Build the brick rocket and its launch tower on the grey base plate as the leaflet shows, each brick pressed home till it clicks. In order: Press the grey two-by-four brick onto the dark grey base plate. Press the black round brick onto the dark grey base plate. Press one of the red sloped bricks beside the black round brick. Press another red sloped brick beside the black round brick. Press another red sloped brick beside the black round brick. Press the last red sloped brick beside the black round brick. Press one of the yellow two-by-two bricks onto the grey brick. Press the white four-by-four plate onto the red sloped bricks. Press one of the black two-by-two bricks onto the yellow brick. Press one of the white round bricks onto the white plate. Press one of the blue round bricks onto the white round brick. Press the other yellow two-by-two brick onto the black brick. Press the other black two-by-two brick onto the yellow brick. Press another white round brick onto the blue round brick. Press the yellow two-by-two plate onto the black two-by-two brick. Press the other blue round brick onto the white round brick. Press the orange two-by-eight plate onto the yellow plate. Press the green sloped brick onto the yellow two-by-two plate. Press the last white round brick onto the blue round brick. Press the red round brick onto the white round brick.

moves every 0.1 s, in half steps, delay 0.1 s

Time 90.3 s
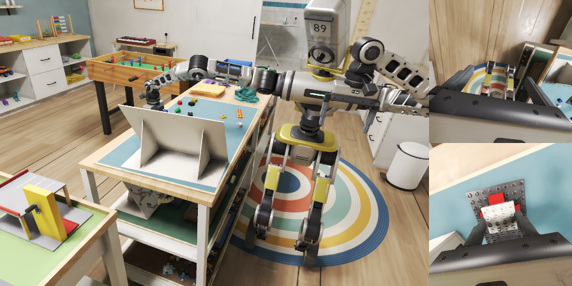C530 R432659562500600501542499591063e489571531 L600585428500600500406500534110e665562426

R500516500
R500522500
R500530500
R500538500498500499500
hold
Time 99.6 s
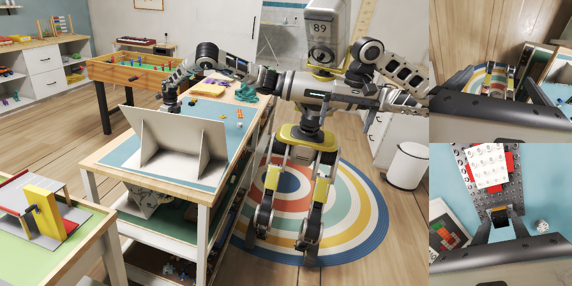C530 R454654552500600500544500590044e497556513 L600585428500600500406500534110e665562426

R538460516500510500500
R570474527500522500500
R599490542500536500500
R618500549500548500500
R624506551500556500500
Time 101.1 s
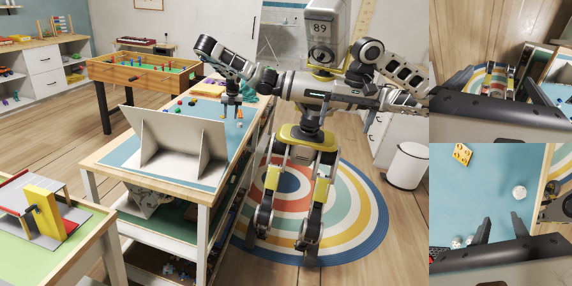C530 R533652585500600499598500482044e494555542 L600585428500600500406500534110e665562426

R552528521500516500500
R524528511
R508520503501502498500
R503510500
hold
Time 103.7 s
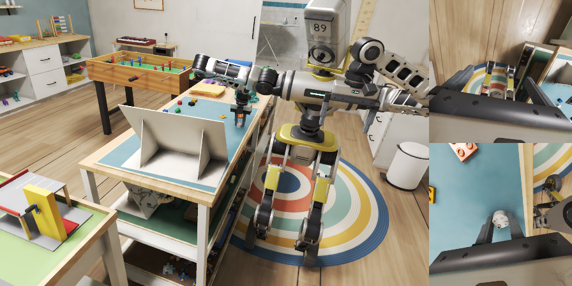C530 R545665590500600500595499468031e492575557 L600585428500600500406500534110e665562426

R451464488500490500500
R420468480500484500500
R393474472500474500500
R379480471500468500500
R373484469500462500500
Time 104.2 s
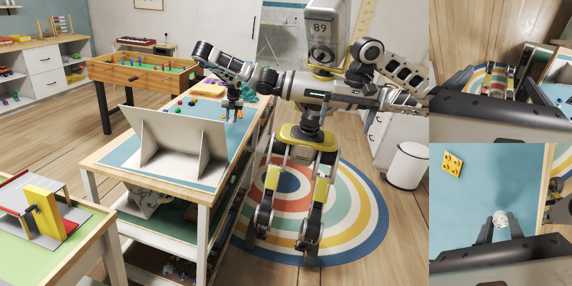C530 R529657587500600500598500480031e493557543 L600585428500600500406500534110e665562426

R370486470499458502500
R370486470499456502500
R371488468500454500500
R371488468500452500500
R371488468499452502500
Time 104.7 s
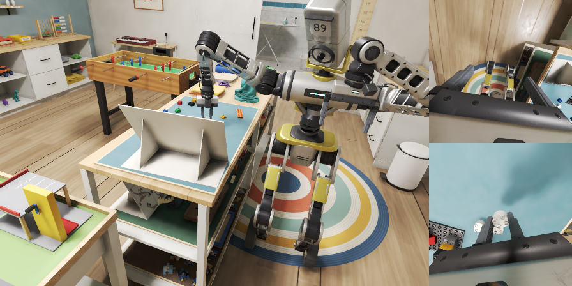C530 R495654578501600500598499519031e498548527 L600585428500600500406500534110e665562426

R371488468499454502500
R371490468499456502500
R373490469499458502500
R373492469499460502500
R382494471502466501500
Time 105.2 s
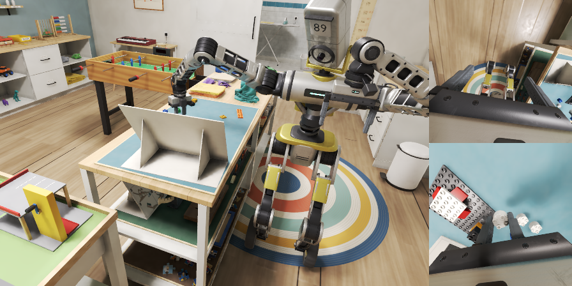C530 R461651570501600500582500558031e495554522 L600585428500600500406500534110e665562426

R392498474500474503500
R413506479499482502500
R434516485499488502500
R459522491499494502500
R482524497
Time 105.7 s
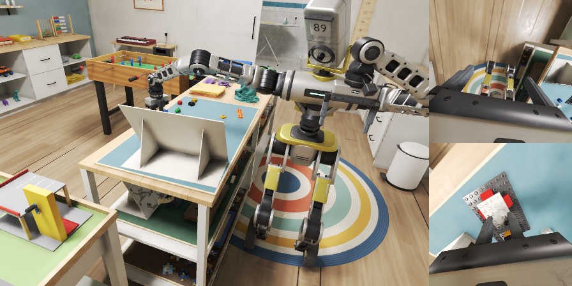C530 R435651563501600500567499575031e490567528 L600585428500600500406500534110e665562426

hold
R500504500
hold
hold
hold
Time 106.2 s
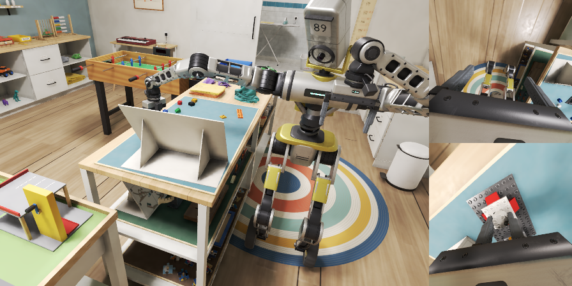C530 R433655563500600500566500575031e489570530 L600585428500600500406500534110e665562426

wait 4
R500502497
hold
hold
hold
R500506500502498501500
R500512500
R500514500
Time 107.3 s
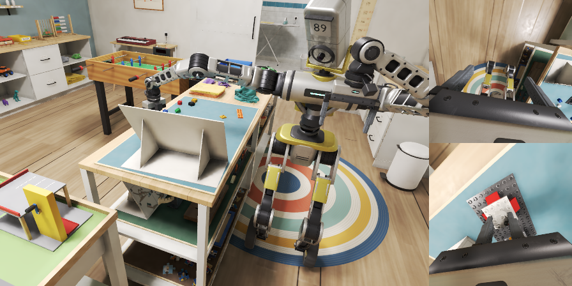C530 R433655563500600500566500575031e489570529 L600585428500600500406500534110e665562426

R500512500
R500516500
R500524500
R500522500
hold
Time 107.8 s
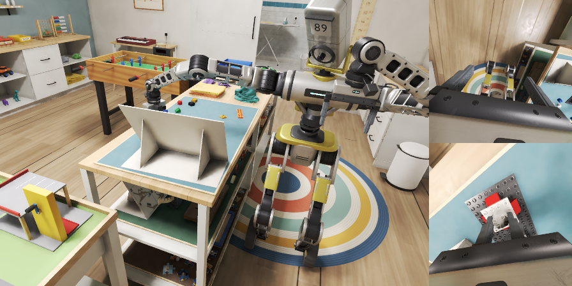C530 R433658563499600501565500576031e489571530 L601585428500600500406500534110e665562426

R500512500
R500506500
R500504500
hold
hold
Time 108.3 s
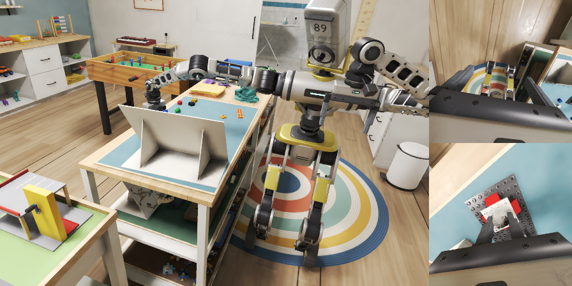C530 R433658563499600501565500576031e489571529 L600585428500600500406500534110e665562426

R500500500500500500500
hold
hold
hold
R500500500500500500515
R500500500500500500513
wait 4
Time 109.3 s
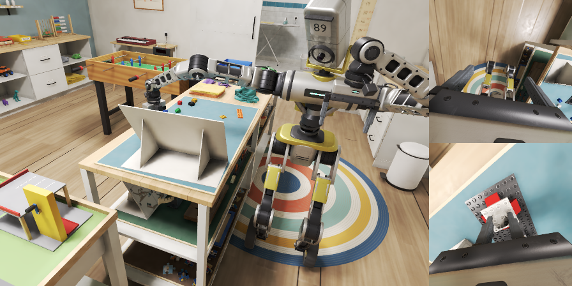C530 R433658563499600501565500576041e489571529 L600585428500600500406500534110e665562426

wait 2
R500494500
R500478500
R510464497
R530454493498498499500
R560454487498494499500
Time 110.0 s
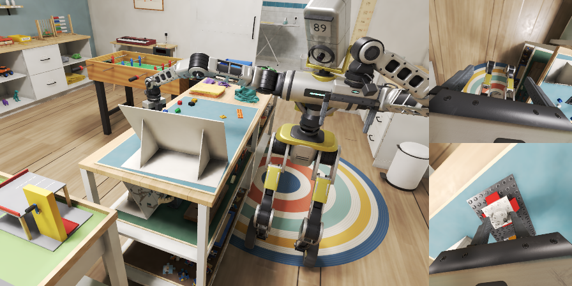C530 R433653562499600501565500576044e490568528 L600585428500600500406500534110e665562426

R593466480500488500500
R618482474500484500500
R630498473501482498500
R630512473500482497500
R620524473500484497500
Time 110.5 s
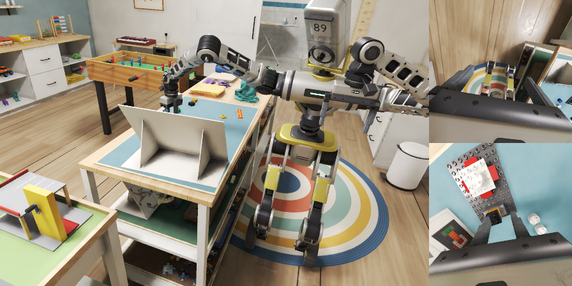C530 R458646557499600500557500582044e500549516 L600585428500600500406500534110e665562426

R605534477500486497500
R580540483501490498500
R554542488501494498500
R529536492
R511526496498498499500
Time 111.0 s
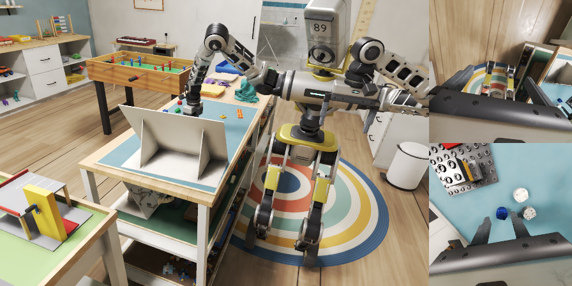C530 R483655552500600501547500588044e505540517 L600585428500600500406500534110e665562426

R503514500
hold
hold
hold
hold
R500512500
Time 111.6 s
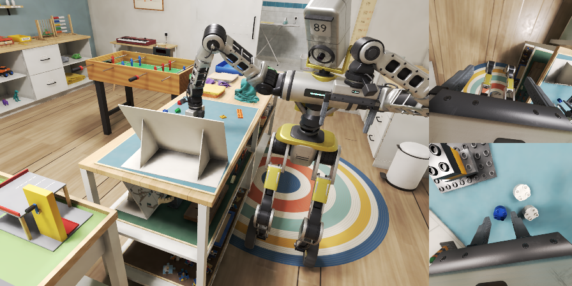C530 R484658551500600500547500589044e503541520 L600585428500600500406500534110e665562426

R498524499
R498530499
R500528500
R500522500
R500512500500500500460
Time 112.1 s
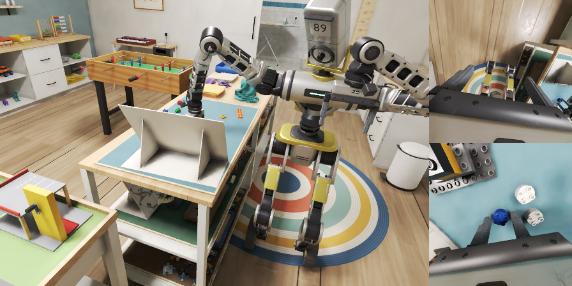C530 R484664551500600500547500588044e500544523 L600585428500600500406500534110e665562426

R500506500502502501460
R500502500500502500461
R500500500500500500500
R499498502
R497482500
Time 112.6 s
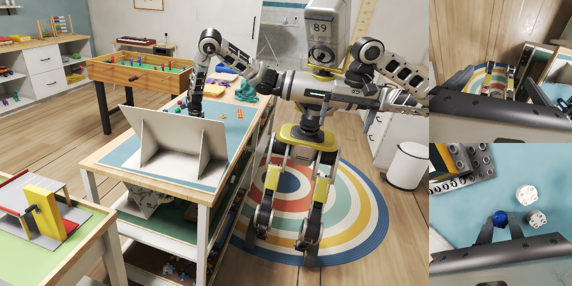C530 R484666551500600500547500588031e500545524 L600585428500600500406500534110e665562426

R492462501500496500500
R470436507500488500500
R443418512500480500500
R416418519500470500500
R395432523500462500500
